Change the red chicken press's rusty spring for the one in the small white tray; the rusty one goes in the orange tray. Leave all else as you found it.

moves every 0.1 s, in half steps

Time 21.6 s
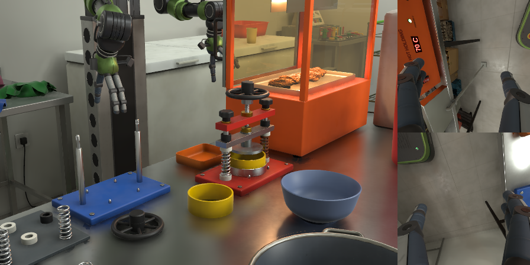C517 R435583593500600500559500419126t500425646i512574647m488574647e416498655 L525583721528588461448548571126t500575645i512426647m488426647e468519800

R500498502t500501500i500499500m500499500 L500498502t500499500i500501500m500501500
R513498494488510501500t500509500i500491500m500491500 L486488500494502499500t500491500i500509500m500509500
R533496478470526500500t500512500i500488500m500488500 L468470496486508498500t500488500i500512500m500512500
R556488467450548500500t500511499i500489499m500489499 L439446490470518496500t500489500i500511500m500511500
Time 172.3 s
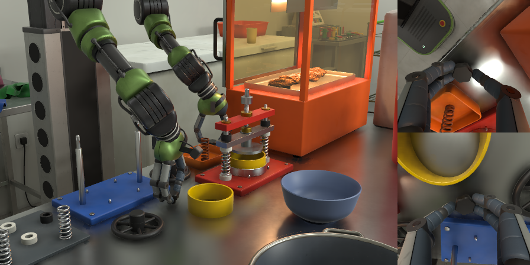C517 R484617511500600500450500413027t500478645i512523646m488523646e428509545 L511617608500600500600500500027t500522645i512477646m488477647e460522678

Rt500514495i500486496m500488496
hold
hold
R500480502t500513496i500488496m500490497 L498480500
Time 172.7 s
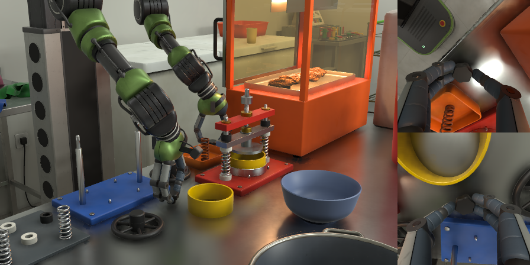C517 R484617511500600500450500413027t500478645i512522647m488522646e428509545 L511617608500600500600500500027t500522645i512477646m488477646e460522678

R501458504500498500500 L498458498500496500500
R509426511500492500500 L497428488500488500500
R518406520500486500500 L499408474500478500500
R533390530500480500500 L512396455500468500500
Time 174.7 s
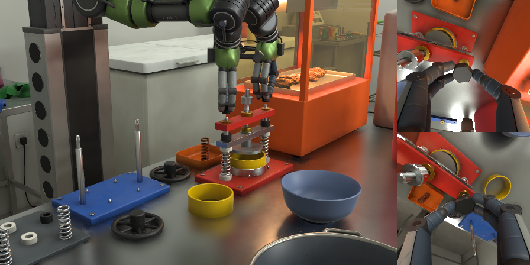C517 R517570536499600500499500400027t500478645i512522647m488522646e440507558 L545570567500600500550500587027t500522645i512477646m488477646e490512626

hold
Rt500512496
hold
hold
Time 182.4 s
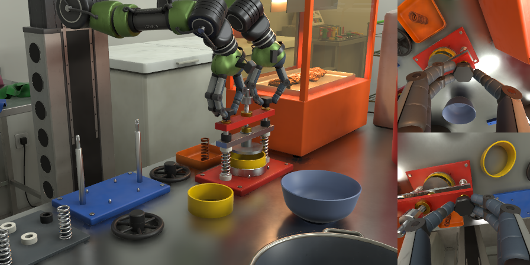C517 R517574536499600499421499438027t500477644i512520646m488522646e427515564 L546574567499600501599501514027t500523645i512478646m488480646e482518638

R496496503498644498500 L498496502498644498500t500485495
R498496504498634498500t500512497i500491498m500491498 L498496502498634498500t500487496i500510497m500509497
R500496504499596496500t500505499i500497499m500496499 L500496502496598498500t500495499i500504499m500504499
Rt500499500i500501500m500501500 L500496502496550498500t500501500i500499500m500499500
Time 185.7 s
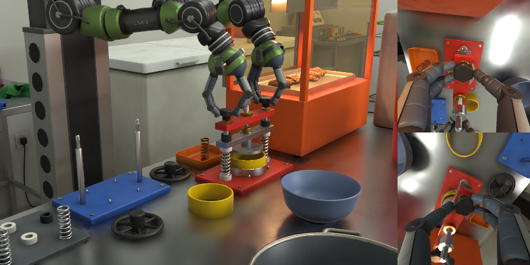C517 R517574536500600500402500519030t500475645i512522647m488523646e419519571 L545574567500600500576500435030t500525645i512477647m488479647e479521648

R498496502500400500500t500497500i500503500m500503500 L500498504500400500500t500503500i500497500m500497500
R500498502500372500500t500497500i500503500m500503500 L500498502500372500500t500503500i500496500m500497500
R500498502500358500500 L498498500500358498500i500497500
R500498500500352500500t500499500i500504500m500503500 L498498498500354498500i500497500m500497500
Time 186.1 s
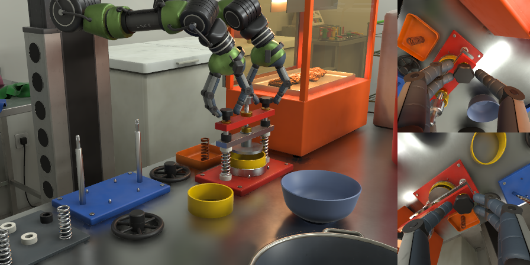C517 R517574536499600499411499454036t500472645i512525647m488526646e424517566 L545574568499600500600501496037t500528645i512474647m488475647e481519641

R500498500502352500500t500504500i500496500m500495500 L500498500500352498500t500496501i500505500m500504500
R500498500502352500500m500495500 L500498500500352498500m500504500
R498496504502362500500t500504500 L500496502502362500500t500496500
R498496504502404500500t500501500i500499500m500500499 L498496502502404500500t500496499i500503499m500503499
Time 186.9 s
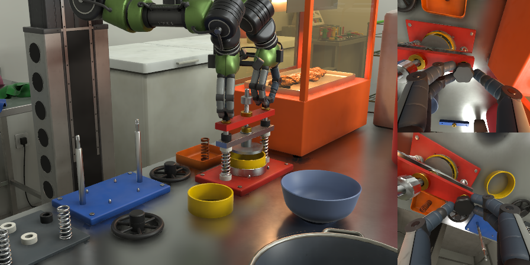C517 R517574536500600499484499401028t500476645i512520646m488522646e436510559 L546575567500600500564500577028t500523645i512478646m488480646e488514629

R496496501500646500500 L496496501500648500500t500485495i500512496m500511497
R496496501500650498500 L496496501500650498500i500513496
R496498501500648498500 L498496502500650498500
R498498502498644498500 L498496502498644498500
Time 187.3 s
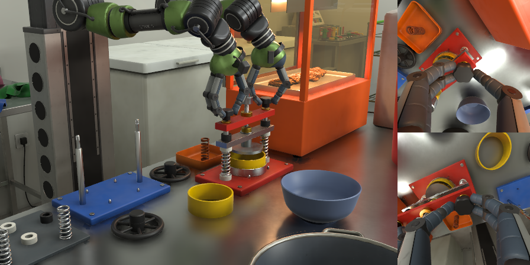C517 R517574535499600500415499448027t500476645i512520646m488521646e424517566 L546575567499600501600501503027t500523645i512479646m488480646e481519641

R498496502498634498500t500513496i500492497m500490497 L498496502498634498500t500487496i500510497m500509497
R500496502499596496500t500505499i500497499m500496499 L500496502496596498500t500494499i500504499m500504499
Rt500499500i500501500m500501500 Lt500501500i500499500m500499500
R500496502498482498500t500498500i500502500m500502500 L500496502498484500500t500502500i500498500m500498500
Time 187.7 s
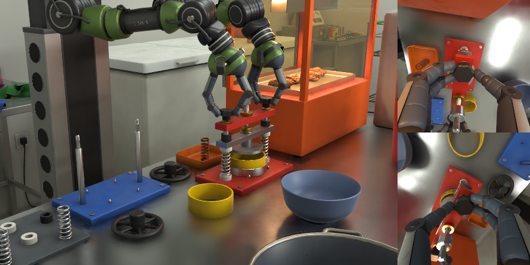C517 R517574535500600500402500518029t500475645i512520646m488522646e419519571 L545574567500600500576500435029t500525645i512478647m488479646e479521647

R498498502498426500500t500497500i500503500m500503500 L500496502500426500500t500503500i500497500m500497500
R498498502500382500500t500497500i500503500m500503500 L500498502500384500500t500503500i500497500m500497500
R500500502500362500500 L500498500500362498500
R500498502500354500500 L500498500500354498500
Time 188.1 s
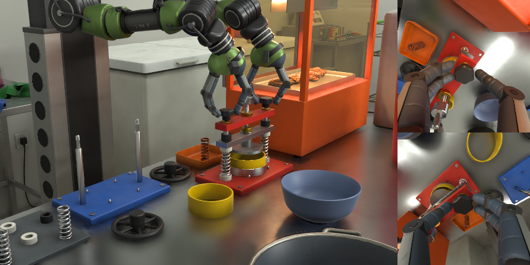C517 R517574536499600500407499463036t500471645i512524646m488525646e423517567 L545574568499600500599501485036t500528645i512475647m488476646e480519643

R500498500500352498500m500499500 L500498500500352498500i500501500
R500496500502352500500t500504500i500497500m500496500 L498498500500352498500t500496500i500505500m500503500
R500498500502352500500 L498498502500352498500
R500496504502382500500t500504500m500497500 L498496502502382498500t500496500
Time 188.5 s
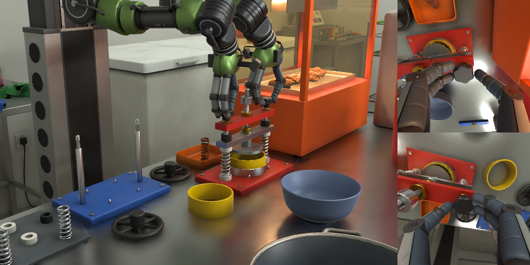C517 R517574536500600499470499405032t500473645i512522646m488523646e435510560 L545574568500600499574500567032t500526645i512478647m488477646e487514630

R498496504502430500500t500500501i500500501m500499500 L498496504502430500500t500501500i500501500m500499500
R496496503502504500500t500506499i500496499m500495499 L498496502502502502500t500494499i500505499m500505499
R498498502500572502500t500512496i500491497m500490497 L498498502500572502500t500488496i500510497m500510497
R498498502500620500500t500515494i500488496m500488496 L498498502500620502500t500487496i500511496
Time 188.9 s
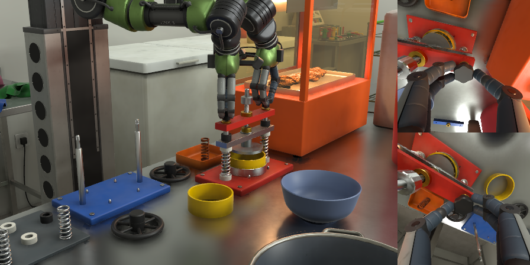C517 R517574536500600500484500401029t500475645i512521646m488522646e437509558 L546574567500600500563500577029t500524645i512479647m488479646e489513628

R498498502500642500500t500514495i500490497 L498498502500642500500t500491497i500509497m500507498
R498498502500648498500t500515495i500488496m500487496 L498498502500648498500t500490497i500510497m500508498
R498498502500650498500 L498498502498650498500t500488496i500511496m500509497
R498496502498646498500 L498498502498646500500t500486495i500512496m500510497
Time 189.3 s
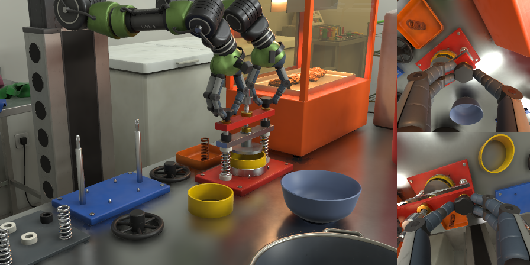C517 R517574536499600500415499448027t500476645i512520646m488521646e425516565 L545575567499600501600501502028t500524645i512479646m488479646e482519640

R498496502498640498500 L498498502498640500500
R500496500498616498500t500509497i500493498m500492498 L498496500498616498500t500492498i500507498m500506499
R500496500499574496500t500502500i500499500m500499500 L498496500496574498500t500499500i500501500m500501500
R500496500498516498500t500499500i500501500m500501500 L498496502498516500500t500501500i500499500m500499500
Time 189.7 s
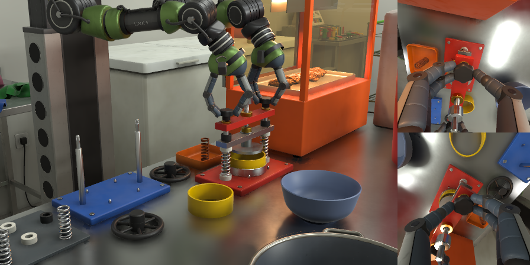C517 R517574536500600501401500516029t500475645i512521646m488522647e419519571 L545574567500600501577500436029t500524645i512478647m488479646e479521647

R498498502498452500500t500498500i500502500m500502500 L500498502498452500500t500503500i500498500m500498500
R498498502500402500500t500497500i500503500m500503500 L500498502500402500500t500503500i500497500m500496500
R498498502500372500500 L498500500500372500500t500502500i500497500
R500498500500358498500t500498500 L498498500500358498500
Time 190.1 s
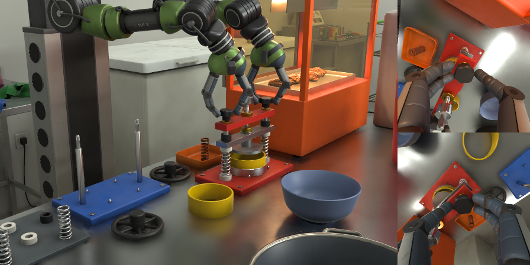C517 R517574536499600500404499474035t500472645i512524646m488524647e422518568 L545575568499600500597501474035t500528645i512476647m488475647e480520644

R500498500500352498500t500499500i500503500m500503500 L500498498500352498500i500497500m500497500
R500498500502350500500t500504501i500497500m500496500 L500496500500352498500t500496501i500504500m500504500
R500498500502352500500 L500496500500352498500
R500496502502364500500t500504500 L498496502500362498500t500496500
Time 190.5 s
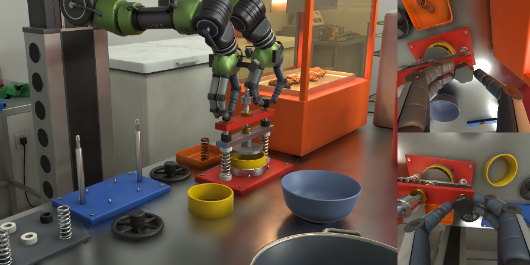C517 R517574536500600499449499414034t500473646i512524647m488524647e433511560 L545574568500600499587500549034t500527645i512476647m488476647e486515632

R498496504502406500500t500502499i500499499m500499499 L498496504502404500500t500498499i500501499m500501499
R496496503500462500500t500507498i500496499m500496499 L498498504502462500500t500492497i500505498m500504498
R496496501500538500500t500512496i500492498m500491497 L498498502502540502500t500487495i500510496m500509497
R496496501500598500500t500515495i500489497m500488496 L496498501500600500500t500486495i500512496m500511497
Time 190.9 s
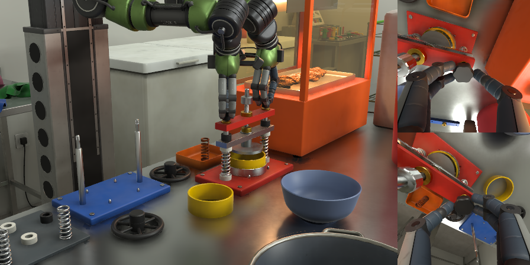C517 R517574536500600500492500400029t500476645i512521646m488522646e438508558 L546575568500600500557500582028t500524645i512478646m488479646e489512627

R496498501500636500500t500515495m500488496 L496496501500636500500t500486495i500513496m500511497
R498498502500648500500t500516495i500489497m500487496 L496496501500646500500
R498496502500650498500 L496496501500650500500
R498496502500650498500 L498496502498648500500
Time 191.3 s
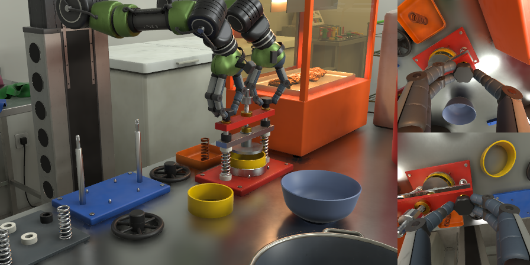C517 R517574536499600500421499439027t500476645i512520646m488521646e426515564 L546575567499600501599501514027t500524644i512479646m488480646e482518638

R498496502498644498500t500515495i500490497m500488496 L498496502498644498500
R498496502498634498500 L498496502498634498500
R500496502499598496500t500514496i500491497m500489497 L500496502496598498500
R500496502499554496500
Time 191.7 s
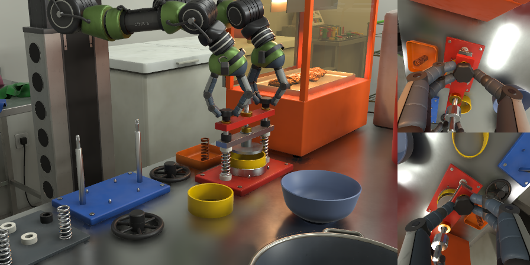C517 R517574535499600500401499512027t500476645i512520646m488521646e420519570 L545575567500600501580501439027t500524644i512479646m488480646e479521647

Rt500513496
Rm500489497
Rt500512496i500492497m500490497
Rt500508498i500495499m500493498
Ri500495498
Ri500494498 L500496500500502498500
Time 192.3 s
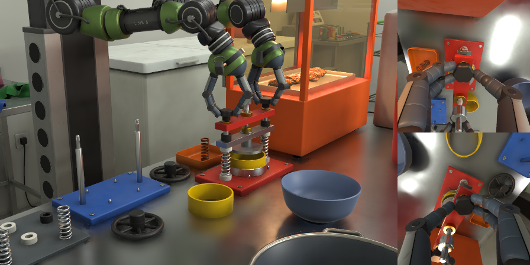C517 R517574535500600500402500520028t500476645i512520646m488521647e419519571 L545575567500600500575500433027t500524644i512479646m488480646e479521648

R500494502
hold
hold
Rt500508498i500495498m500493498 L500496502t500488497i500510497m500508498
R500496504500492500500t500503499i500498499m500497499 L498496502500492500500t500495499i500504499m500504499
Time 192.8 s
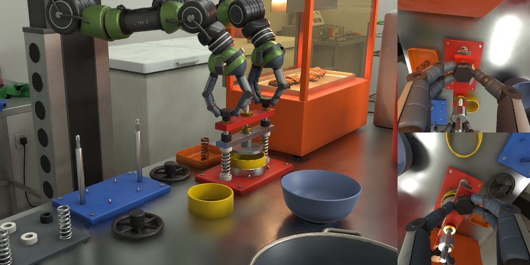C517 R517574535500600500402500520028t500476645i512521646m488522647e419519571 L545575567500600500574500433028t500523645i512479646m488479646e479521648

R500496504500456500500t500499500i500501500m500501500 L498496504500454500500t500501500i500499500m500499500
R498496504500412500500t500498500i500502500m500502500 L498498504500412500500t500502500i500498500m500498500
R498496504500378500500t500497500i500502500m500503500 L498498504500378500500t500503500i500497500m500497500
R498498502500360500500t500496500i500503500m500504500 L498498502500362498500i500497500m500497500
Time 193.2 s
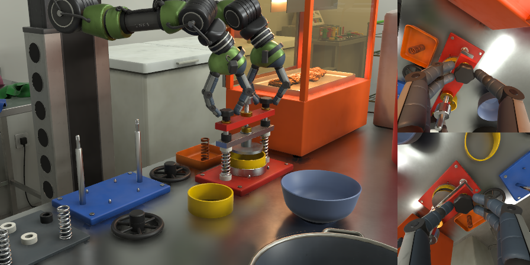C517 R517574536499600499405499470034t500473645i512524646m488524647e421518568 L545575568499600500598501478034t500527645i512476646m488477646e480520645

R500500502502354500500 L500498500500354498500
R500498500502352498500t500503500i500498500m500497500 L500498500500350498500t500501500i500502500m500502500
R500498500502352500500t500505500i500496500m500495500 L500498500500350498500t500498500i500502500m500502500
R498498502502354500500 L500496500500354498500t500493499i500506499m500506499
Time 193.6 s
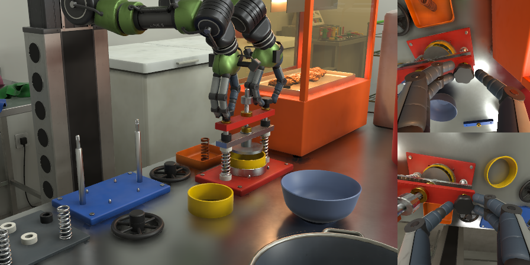C517 R517574536500600499463499407031t500474645i512522646m488523647e432512561 L545575568500600499578500562033t500527645i512477646m488477646e485516633

R498496504502390500500t500501500i500499500m500499500 L500496502502392498500t500496500i500503500m500502500
R498496504502442500500t500507498i500496499m500495498 Lt500500501i500500501m500500501
R498496502500518500500t500513496i500491497m500490497 L498496504500518502500t500495499i500504499m500504499
R498498502500584500500t500515495i500488496m500488496 L496498501500584502500t500489496i500510497m500510497
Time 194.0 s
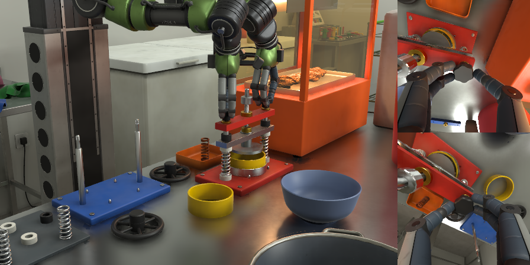C517 R517574536500600500489500401028t500476645i512521646m488522647e439508558 L546574568500600500560500580029t500525645i512478647m488478646e490512626

R498498502500628500500t500514495m500488496 L496498501500628502500t500488496
R498496502500644500500t500515495i500489497m500487496 L496498501500644500500t500487496i500511497m500510497
R498496502500648500500 L496498501500650500500t500487496
R498496502500648498500 L498498502498650498500
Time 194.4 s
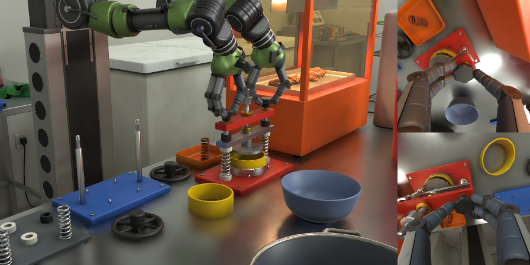C517 R517574536499600500425499434027t500477645i512520646m488521646e427515564 L545575567499600501598501520027t500524645i512479646m488480646e483518637

R498496502498644498500 L498498502498646498500
R498498502498638498500 L498498502498638498500
R498496502498610498500t500507498i500495498m500494498 L498498502498610498500t500493498i500505499m500505499
R500496502499566496500t500501500i500501500m500501500 L498496502496566498500t500499500i500499500m500500501
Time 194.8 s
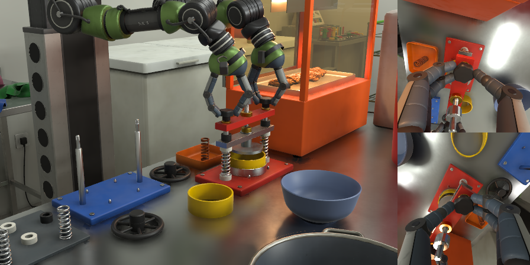C517 R517574536499600501401499515028t500476645i512521646m488522647e420518570 L545575567500600501579501438028t500524645i512479647m488479646e479521647

R498496504498502498500t500499500i500502500m500502500 L498498502498504500500t500502500i500499500m500499500
R498498504498440500500t500498500i500503500m500503500 L498498502498440500500t500503500i500497500m500497500
R498498502498394502500t500496500i500503500m500503500 L498498502500394500500t500503500i500497500m500496500
R498500502500366500500m500503500 L500498500500368498500m500497500
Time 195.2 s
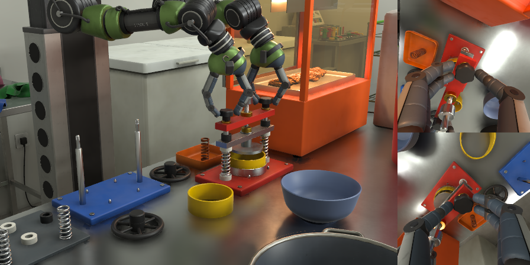C517 R517574536499600499402499480035t500472645i512524646m488525647e420518569 L545575568499600501595501469035t500528645i512476647m488476647e479520645

R500498500500356498500i500502500 L500498500500358498500
R500498500502352498500t500500499i500503500m500502500 L500498498498352498500
R502496500502352500500t500504500i500496500m500495500 L500498500500352498500t500496500i500504500m500504500
R500496500502352500500 L500496500500352498500
